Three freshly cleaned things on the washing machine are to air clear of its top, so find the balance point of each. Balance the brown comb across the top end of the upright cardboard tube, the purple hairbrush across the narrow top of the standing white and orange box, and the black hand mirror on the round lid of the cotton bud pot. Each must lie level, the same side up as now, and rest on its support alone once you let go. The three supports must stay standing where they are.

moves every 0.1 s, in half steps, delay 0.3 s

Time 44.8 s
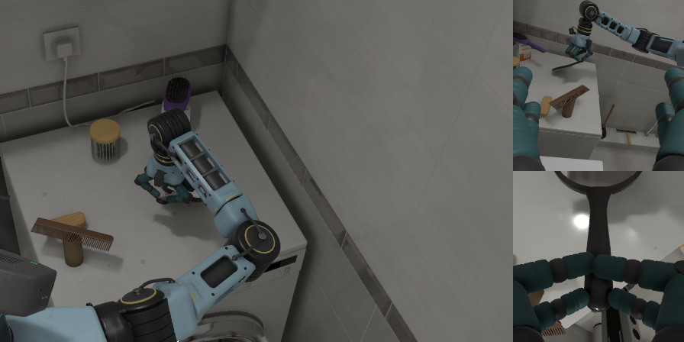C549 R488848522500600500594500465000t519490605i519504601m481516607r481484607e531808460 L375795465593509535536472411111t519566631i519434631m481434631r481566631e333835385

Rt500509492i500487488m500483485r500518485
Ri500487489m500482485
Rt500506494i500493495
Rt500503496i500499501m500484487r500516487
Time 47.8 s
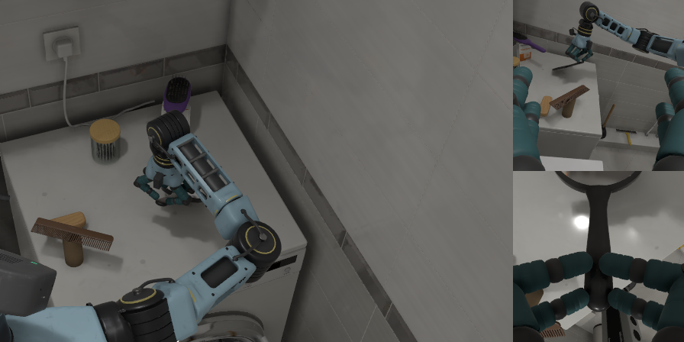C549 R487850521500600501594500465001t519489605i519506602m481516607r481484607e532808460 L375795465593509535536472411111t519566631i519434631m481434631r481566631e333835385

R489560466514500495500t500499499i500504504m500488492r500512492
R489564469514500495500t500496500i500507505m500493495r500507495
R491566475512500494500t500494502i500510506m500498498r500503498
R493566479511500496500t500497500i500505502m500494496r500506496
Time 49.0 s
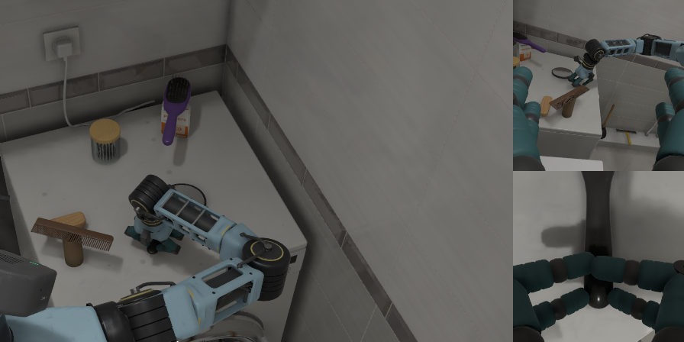C549 R484879512506598518594500465000t519491605i519503599m481516607r481484608e538811453 L375795465593509535536472411111t519566631i519434631m481434631r481566631e333835385

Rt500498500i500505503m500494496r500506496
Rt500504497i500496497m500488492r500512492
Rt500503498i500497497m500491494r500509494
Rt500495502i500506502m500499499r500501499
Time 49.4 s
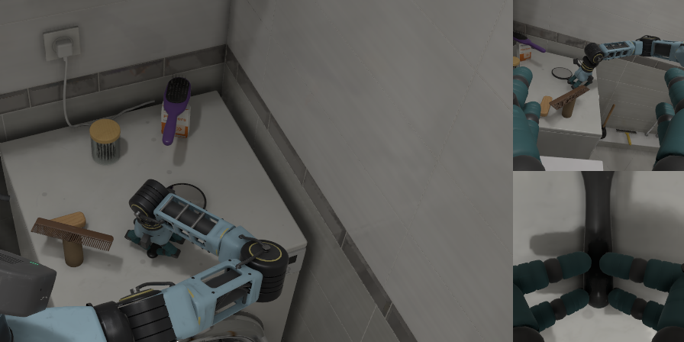C549 R484882512506598518594500465007t519486606i519510605m481516607r481484607e537813453 L375795465593509535536472411111t519566631i519434631m481434631r481566631e333835385

Rt500487504i500516506m500508502r500492502
Rt500487504i500517507m500510503r500490503
R500500497m500510503
Rt500496501m500505502
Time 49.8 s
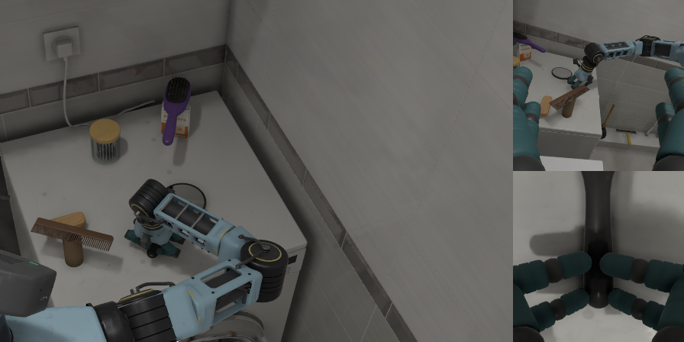C549 R484882512506598518594500465010t519485607i519511605m481516607r481484607e537813453 L375795465593509535536472411111t519566631i519434631m481434631r481566631e333835385

hold
hold
R502488501497500500500
R504474508494500501500
R512470527486500505500
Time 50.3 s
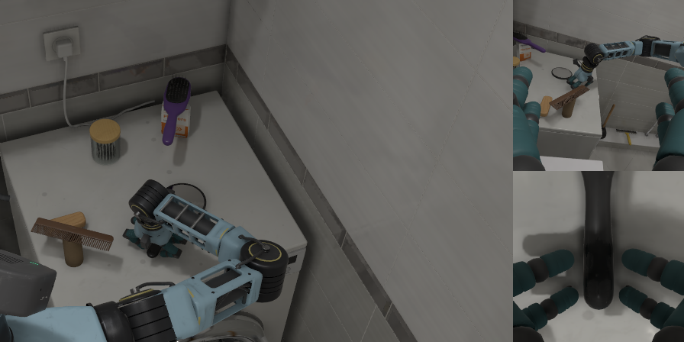C549 R484882512506598518594500465035t519474610i519525610m481526610r481474610e537813453 L375795465593509535536472411111t519566631i519434631m481434631r481566631e333835385

R520476546478500508500
R521484554476500512500
R521492552478500508500
R514496534485500506500
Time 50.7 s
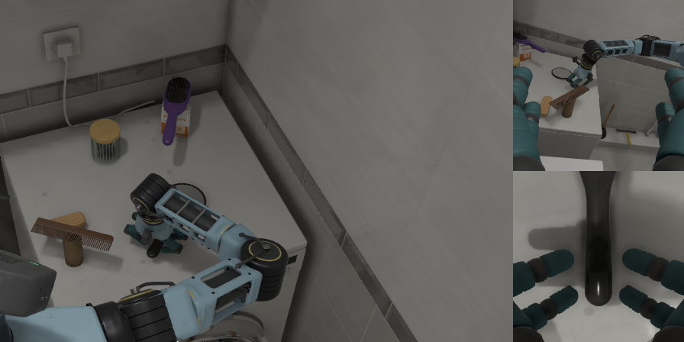C549 R485879514506599515594500465035t519474610i519526610m481526610r481474610e537813453 L375795465593509535536472411111t519566631i519434631m481434631r481566631e333835385

hold
hold
R498498499
hold
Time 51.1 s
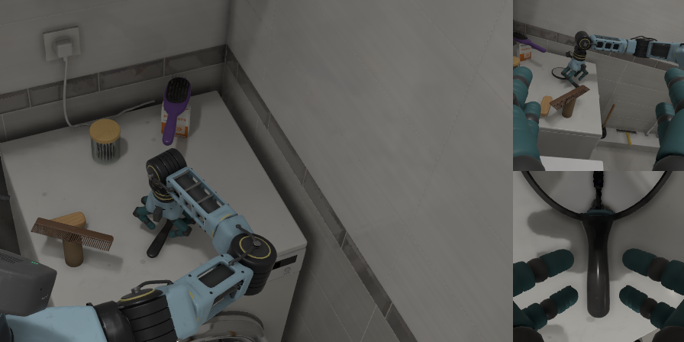C549 R488878522500600501594500465035t519474610i519526610m481526610r481474610e531816458 L375795465593509535536472411111t519566631i519434631m481434631r481566631e333835385

hold
R498508496
R496518492
R496524492
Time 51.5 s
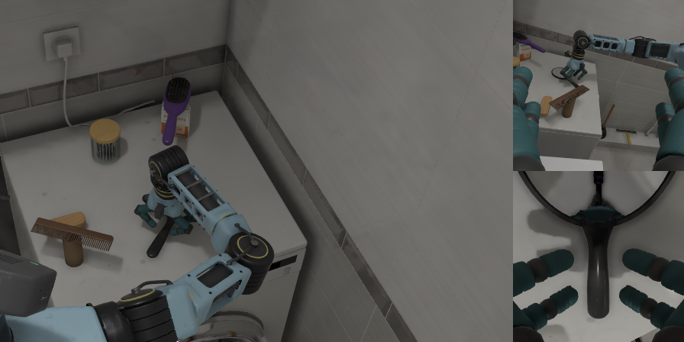C549 R488878523500600500594500465035t519474610i519526610m481526610r481474610e530816459 L375795465593509535536472411111t519566631i519434631m481434631r481566631e333835385

R498524493
R498520496
R500518497t500504499i500497499m500496499r500504499
R500512497
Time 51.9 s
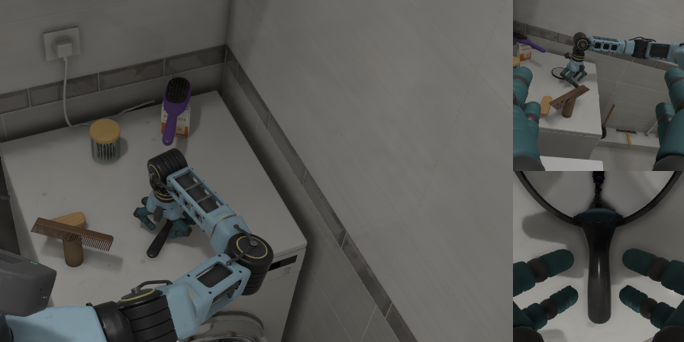C549 R488880522500600500594500465035t519474610i519526610m481526610r481474610e530817458 L375795465593509535536472411111t519566631i519434631m481434631r481566631e333835385

R500508497i500497499
R500504497t500505499i500494499m500494499r500505499
R500504497t500505500r500505500
Rt500505500i500495500m500495500r500505500
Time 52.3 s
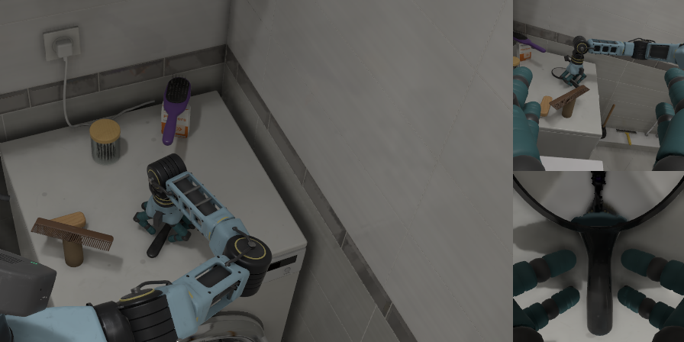C549 R488884522500600500594500465031t519477609i519524610m481523610r481477610e529818458 L375795465593509535536472411111t519566631i519434631m481434631r481566631e333835385

Rt500505500i500495500m500495500r500505500
Rt500505500i500495500m500501500r500499500
Rt500503500i500495500m500501500r500499500
Rt500502499i500496498m500495498r500505498
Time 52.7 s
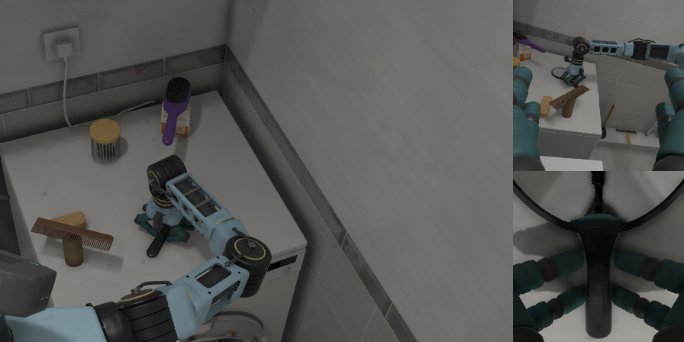C549 R488884522500600500594500465020t519482609i519519609m481518609r481481609e529818458 L375795465593509535536472411111t519566631i519434631m481434631r481566631e333835385

Rt500507494i500488491m500486491r500514491
Rt500512489i500482484m500480484r500520484
Rt500513489i500481483m500479483r500521483
Rt500512491r500520484
Rt500510493i500484488m500481484r500519485
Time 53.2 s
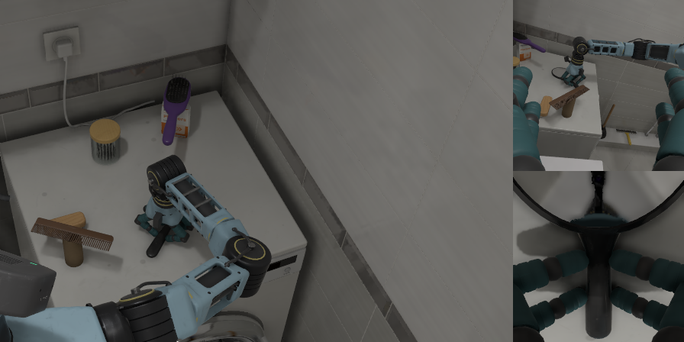C549 R488884522500600500594500465014t519485609i519515609m481517609r481483609e529818458 L375795465593509535536472411111t519566631i519434631m481434631r481566631e333835385

R498500499
R498494499
R500490500i500484487m500482486
R501482498
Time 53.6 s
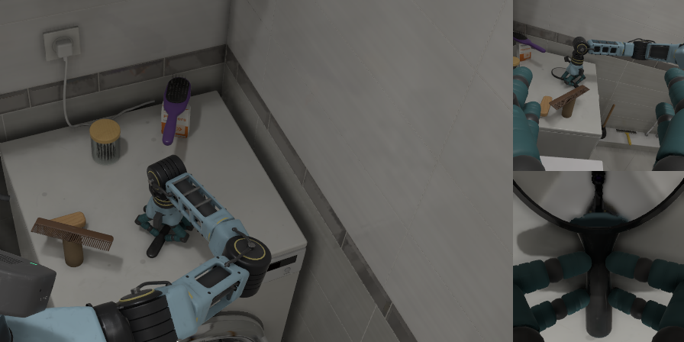C549 R488884522500600500594500465009t519488606i519513606m481515608r481485607e529818458 L375795465593509535536472411111t519566631i519434631m481434631r481566631e333835385

R501472498
R500462497
R500458497
R500460497t500511492i500483485m500482485
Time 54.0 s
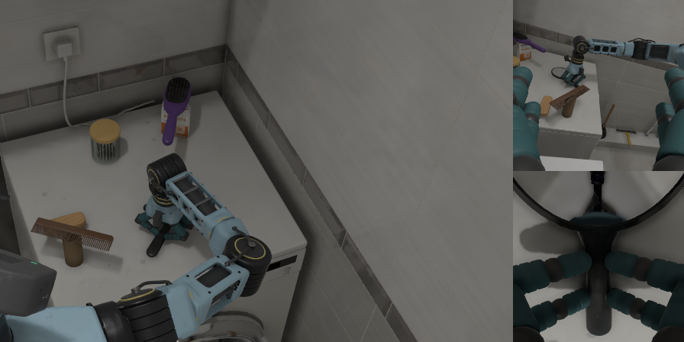C549 R488883522500600500594500465009t519487607i519513607m481514607r481485607e529818458 L375795466593509535536472411111t519566631i519434631m481434631r481566631e333835385

R500468497
hold
hold
hold
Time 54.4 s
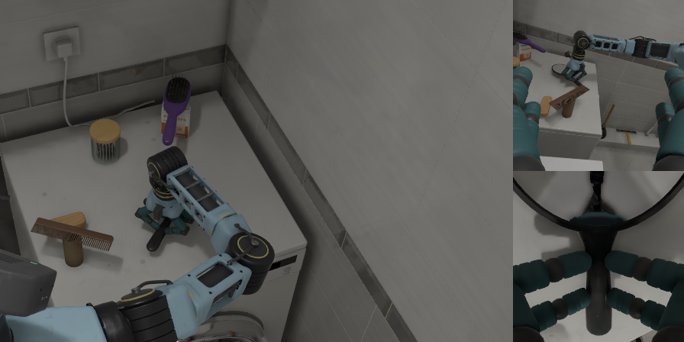C549 R488877522500600500594500465009t519487607i519513607m481514607r481485607e530816458 L375795465593509535536472411111t519566631i519434631m481434631r481566631e333835385

hold
R486488492504492498500
R473476486504484498500
R455460480507474498500
R441450482510468497500
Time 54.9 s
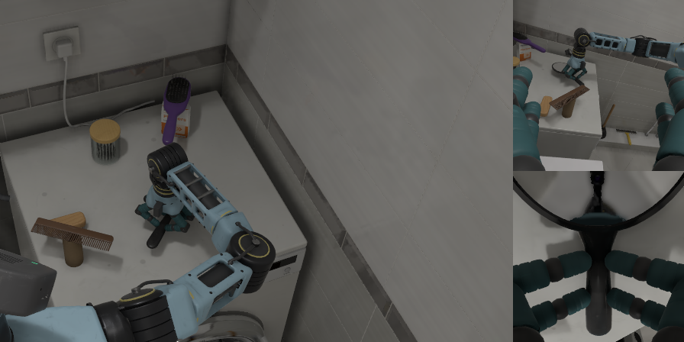C549 R488875522500600500594500465009t519487607i519513608m481514607r481485607e531815458 L375795465593509535536472411111t519566631i519434631m481434631r481566631e333835385

R432442493510462497500
R429438510510458497500
R430440534510458500500
R435446551510458500500
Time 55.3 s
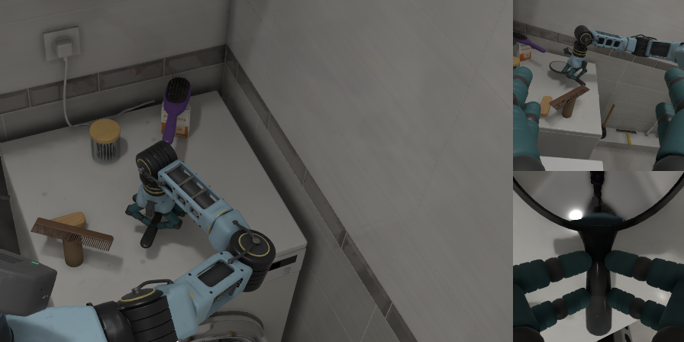C549 R481870520501600503597500477009t519487607i519513608m481514607r481485607e530814459 L376795465593509535536472411111t519566631i519434631m481434631r481566631e333835385

R442452564510456500500
R448456573512458501500
R452462581510468500500
R451468586507480501500
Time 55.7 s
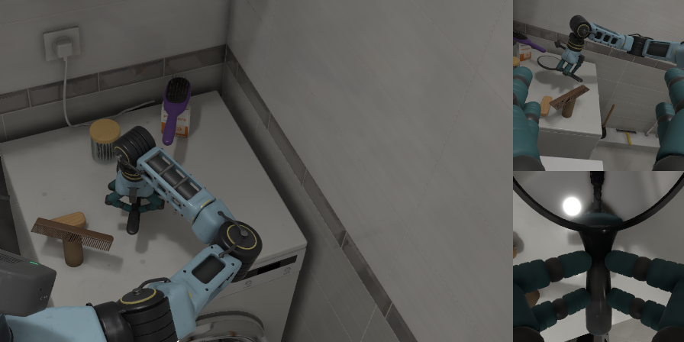C549 R470860525500600509600500502009t519487607i519513608m481514607r481485607e522815465 L375795465593509535536472411111t519566631i519434631m481434631r481566631e333835385

R451478589
R451490589504496501500
R456508582
R463522570
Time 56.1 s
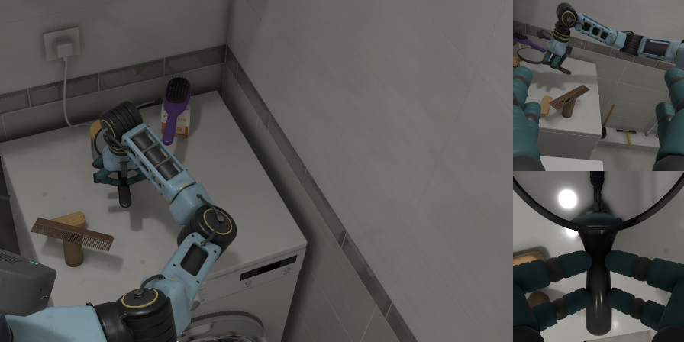C549 R461854538497599512598500522009t519487607i519513608m481514607r481485607e509813472 L375795465593509535536472411111t519566631i519434631m481434631r481566631e333835385

R476532547
R486532527
R497522513
hold
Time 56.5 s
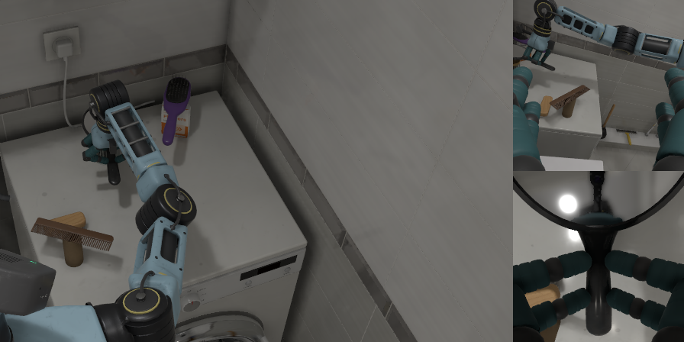C549 R453855553497599512597500524009t519487607i519513608m481514607r481485607e488806477 L375795465593509535536472411111t519566631i519434631m481434631r481566631e333835385

hold
hold
hold
hold
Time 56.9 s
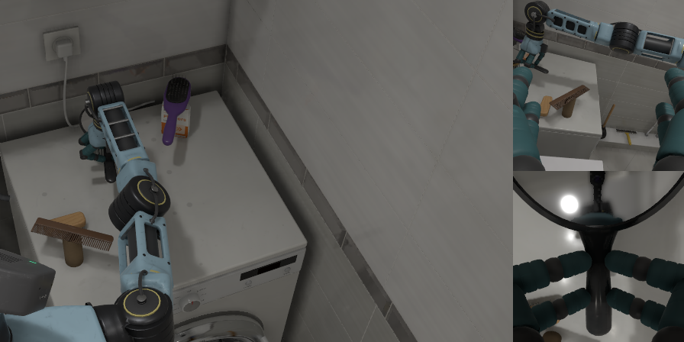C549 R451859557497599513597500524009t519487607i519513608m481514607r481485607e478803477 L375795465593509535536472411111t519566631i519434631m481434631r481566631e333835385

hold
R501504493
R501508493
R502510494
R501508496
R501504496
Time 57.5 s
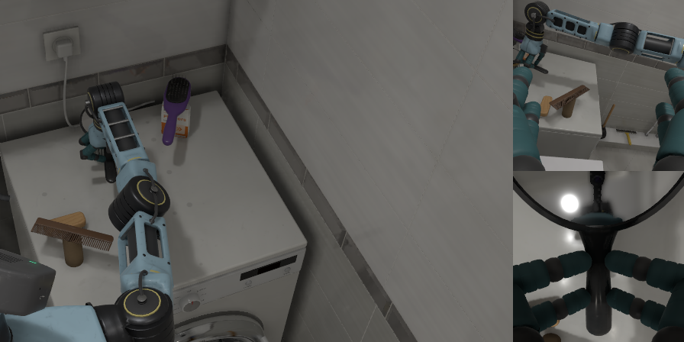C549 R451859557497599514597500524009t519487607i519513608m481514607r481485607e478803477 L375795465593509535536472411111t519566631i519434631m481434631r481566631e333835385

R501502496t500508494i500486488m500486489r500514489
Rt500503498i500495496m500495497r500505497
Rt500499500i500501500m500501500r500499500
R501498493t500497500i500503500m500503500r500497500
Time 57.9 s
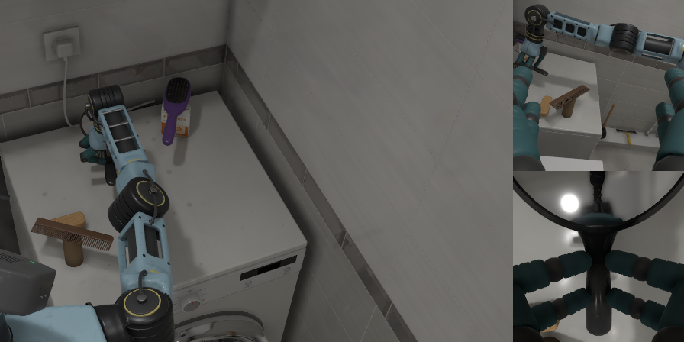C549 R451861557497599514597500524009t519487607i519513608m481514607r481485607e478804477 L375795465593509535536472411111t519566631i519434631m481434631r481566631e333835385

Rt500494500i500506500m500506500r500494500
Rt500488503i500513503m500511504r500488504
Rt500489503m500510504
Rt500493503i500508503
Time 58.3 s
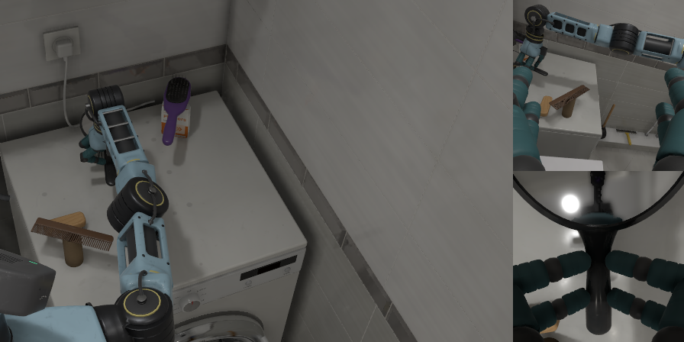C549 R451861557497599514597500524011t519486607i519513607m481515607r481485607e478804477 L375795465593509535536472411111t519566631i519434631m481434631r481566631e333835385

Rt500497502r500497501
Ri500502501
hold
hold
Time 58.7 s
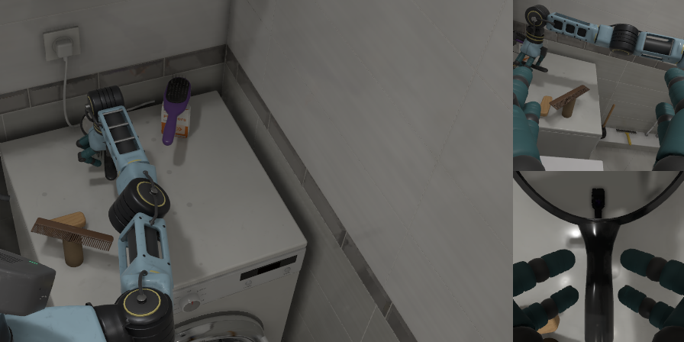C549 R451862557497599514597500524034t519475610i519525610m481525611r481474611e478804477 L375795465593509535536472411111t519566631i519434631m481434631r481566631e333835385

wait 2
R502476494
R502454491502500501500t500494505i500507506m500507506r500493506
R504440482510500503500t500485515i500519519m500519519r500481519
R508438471518500504500t500480518
R512442459526500505500r500488512
